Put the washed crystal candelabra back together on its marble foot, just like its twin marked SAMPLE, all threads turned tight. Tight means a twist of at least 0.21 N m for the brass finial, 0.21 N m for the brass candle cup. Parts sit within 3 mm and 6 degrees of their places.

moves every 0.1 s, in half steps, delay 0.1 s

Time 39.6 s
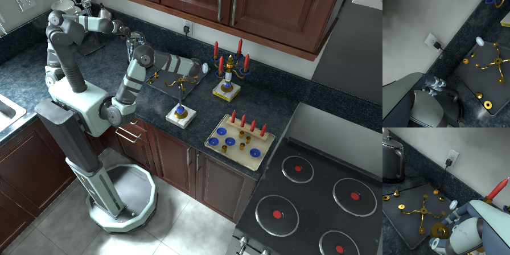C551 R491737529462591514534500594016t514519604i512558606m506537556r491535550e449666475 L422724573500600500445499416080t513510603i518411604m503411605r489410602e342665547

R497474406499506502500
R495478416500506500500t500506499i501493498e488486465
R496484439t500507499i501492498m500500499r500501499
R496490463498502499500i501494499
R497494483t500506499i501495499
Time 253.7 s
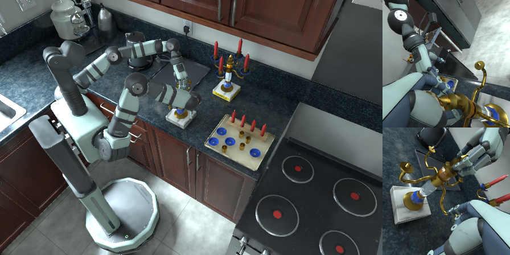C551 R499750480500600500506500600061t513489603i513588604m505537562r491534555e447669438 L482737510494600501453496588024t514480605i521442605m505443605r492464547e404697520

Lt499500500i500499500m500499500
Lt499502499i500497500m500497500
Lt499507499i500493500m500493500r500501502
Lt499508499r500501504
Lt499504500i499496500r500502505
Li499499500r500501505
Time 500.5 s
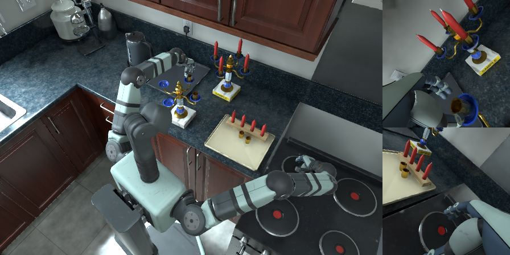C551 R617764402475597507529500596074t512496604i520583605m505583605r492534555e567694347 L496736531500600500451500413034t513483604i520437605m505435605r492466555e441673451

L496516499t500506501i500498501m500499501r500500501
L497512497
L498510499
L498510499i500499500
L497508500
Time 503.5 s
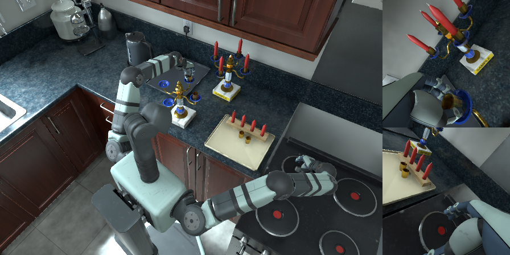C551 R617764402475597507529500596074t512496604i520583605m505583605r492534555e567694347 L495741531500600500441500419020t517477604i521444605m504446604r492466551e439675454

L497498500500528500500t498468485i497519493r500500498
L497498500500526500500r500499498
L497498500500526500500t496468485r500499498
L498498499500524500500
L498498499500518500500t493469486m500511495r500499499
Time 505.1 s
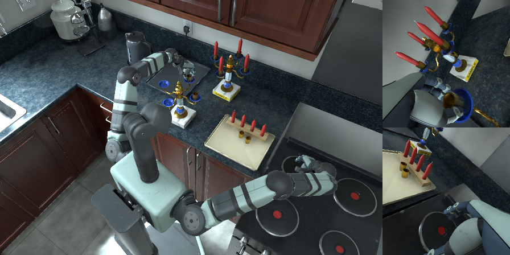C551 R617763402475597507529500596074t512496604i520583605m505583605r492534555e567694347 L495741532499600500421500439020t517478604i521443606m504447605r492464547e435678458

L500498497500486500500
L500498497500488500500t500501500i500499500m500499500
Li500499500m500499500
Lt500502500i500496500m500496500
Lt498506500i500494500m500491500r500501503
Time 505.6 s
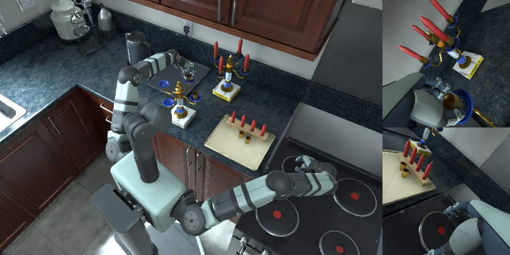C551 R617764402475597507529500596074t512496604i520583605m505583605r492534555e567694347 L495741532499600500428499431025t517481605i521442606m504445605r492464547e437677457

Lt497507500i499495500m501491500r500502505
L497500497t496504500r500502506
Lt497501500r500501505
L497496497t498500500i499498500r500500504
L498484499t499503500i499496500m500497501
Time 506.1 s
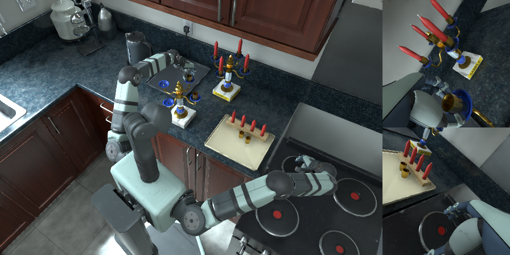C551 R617764402475597507529500596074t512496604i520583605m505583605r492534555e567694347 L495741531499600500428499431038t514487605i520436606m505435605r492466553e436677457

L500468497
L501450496i500498500m500498500
L511450486500504500500
L538486464500512500500
L561524444500518500500
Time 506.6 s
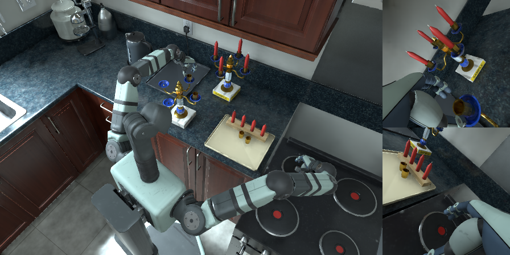C551 R617763402475597507529500596074t512496604i520583605m505583605r492534555e567693347 L496733530499600500427499432044t513489605i520432606m505433605r492466555e437675454

L570542436500520500500
L573544436500520500500
L570542436500520500500
L572540435501520498500
L572540435500520497500
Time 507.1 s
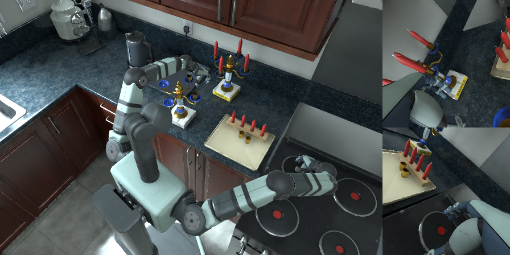C551 R617764402475597507529500596074t512496604i520583605m505583605r492534555e567694347 L517743513499600500415499447044t513489605i520432606m505433605r492466555e446675452

L570542436498520499500
L570542436500522500500
L570540436500520500500
L570540436498520499500
L572542435498520499500
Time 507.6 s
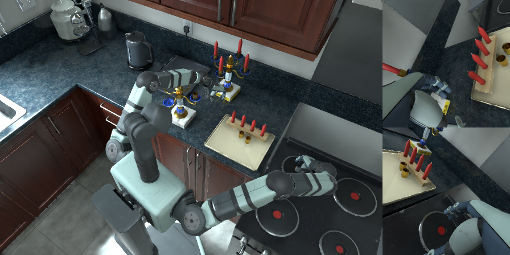C551 R617764402475597507529500596074t512496604i520583605m505583605r492534555e567693347 L534753498499600500408499462044t513489605i520432606m505433605r492466555e456679450

L570542436501520498500
L569542435501520498500
L569540435500522500500
L568542439498520499500
L559552447498516499500
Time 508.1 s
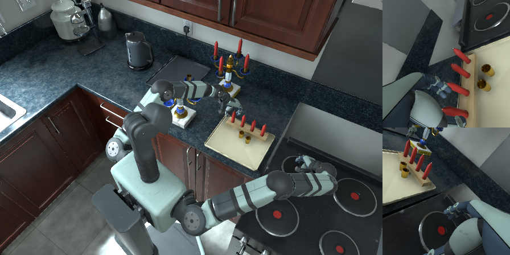C551 R617764402475597507529500596074t512496604i520583605m505583605r492534555e567693347 L554764481499600500402499480044t513489605i520432606m505433605r492466555e470688447

L541560459501512498500
L522560477501508498500
L504550493
L494528501
hold
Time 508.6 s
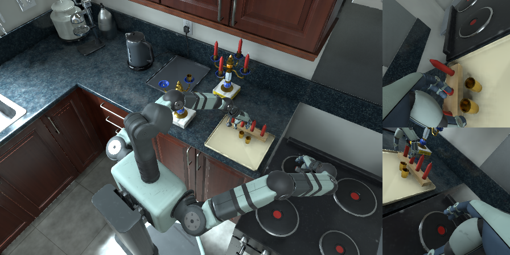C551 R617764402475597507529500596074t512496604i520583605m505583605r492534555e567693347 L564779472499600500401499489044t513489605i520432606m505433605r492466555e479699446

hold
hold
hold
hold
hold
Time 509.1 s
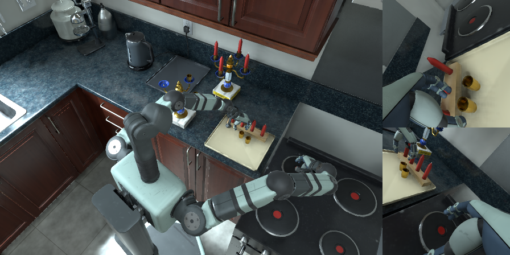C551 R617764402475597507529500596074t512496604i520583605m505583605r492534555e567693347 L564780472500600500401500489044t513489605i520432606m505433605r492466555e479700447

L496496502
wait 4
Lt500503501i499496501m500506498
Lt500510501i497488501m499521487
Lt500516499i495484499m500529471
Lt500517498i495485497m500522465
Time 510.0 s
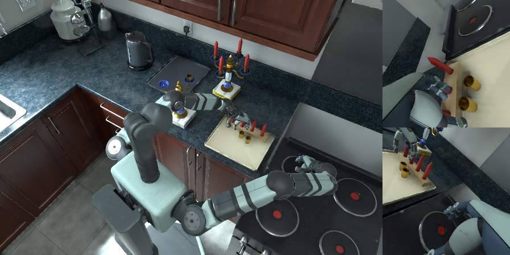C551 R617764402475597507529500596074t512496604i520583605m505583605r492534555e567693347 L564780472500600500401500489048t513496606i518423607m504448597r492466555e479700447

Li496490498m501509473
Lm501502488
Lm500501495
Lm500500497
Lt500494501i499502501m500500498
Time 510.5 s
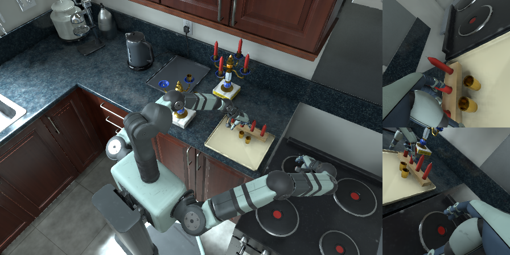C551 R617764402475597507529500596074t512496604i520583605m505583605r492534555e567693347 L564780472500600500401500489060t512510603i513412604m505464564r492466555e479700447

L498502499t500490501i499505501
L498504499t500488501i500509501
L501508498t500489500i500510500
L501510498t500489500i500510500
L501512498t500495500i500510500
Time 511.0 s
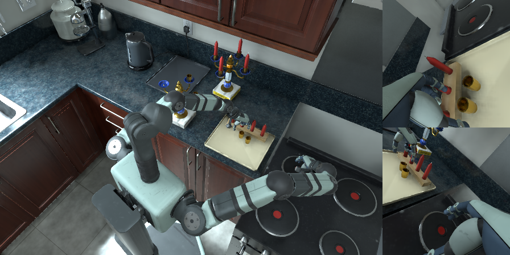C551 R617764402475597507529500596074t512496604i520583605m505583605r492534555e567693347 L565781472500600500401500489040t513496605i513424605m505463563r492466555e480701447

L503510500t500495500i500505500
L503510500t500496500i500504500
L501510498t500497500i500503500
L501512498t500501500i500502500
L501514498t500495500i500506500m500500499r500500499
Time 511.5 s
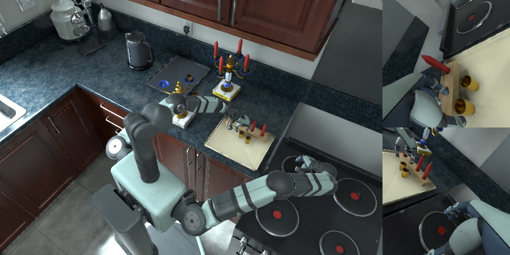C551 R617764402475597507529500596074t512496604i520583605m505583605r492534555e567693347 L566785472500600500401500489028t513489605i513432605m505463563r492466555e481704447

L500520500t500499500i500501500m500500499r500500501
L498526499m500500501r500500501
L497528500t500501500m500500501
L497526500
L496520499
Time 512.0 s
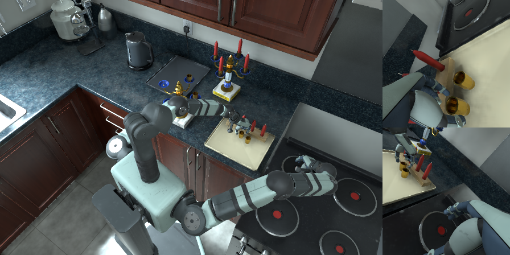C551 R617764402475597507529500596074t512496604i520583605m505583605r492534555e567693347 L567791472500600500401500489027t513488605i513434605m505463563r492466556e483709447

L496512499r500500499
hold
hold
hold
L496494499t500497500i500503500
L496492499t500495500i500505500
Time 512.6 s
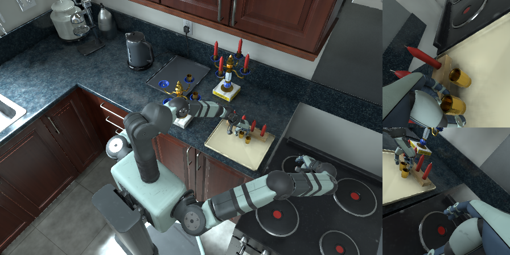C551 R617764402475597507529500596074t512496604i520583605m505583605r492534555e567693347 L567794472500600500401500489027t513488605i513434605m505463563r492466555e483711447

Lt500495500i500505500
Lt500495500i500506500
Lt500495500i500506500
Lt500496500i500506500
Lt500500499i500506500
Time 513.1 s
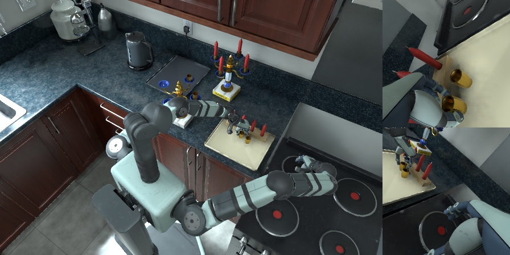C551 R617764402475597507529500596074t512496604i520583605m505583605r492534555e567693347 L567793472500600500401500489017t513482605i513441606m505463563r492466555e483711447

Lt500498499i500503499
Lt500493499i501507498m500500498r500500499
Lt501487498i502510497m500500497r500500497
Lt501487497i502510497
L496496499t501487497i501511497m500500497r500500498
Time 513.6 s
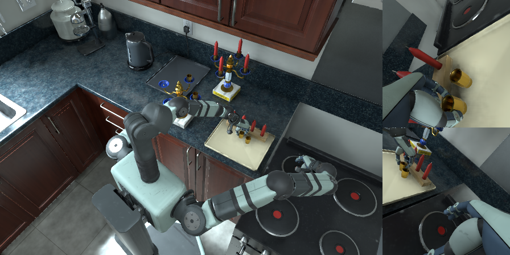C551 R617764402475597507529500596074t512496604i520583605m505583605r492534555e567693347 L567793472500600500401500489014t513480605i513444605m505463561r492466553e483711447

L496490499r500500498
L497478497m500500497r500500498
L497458495r500500498
L494438492
L479426501500498500500m500500497r500499498
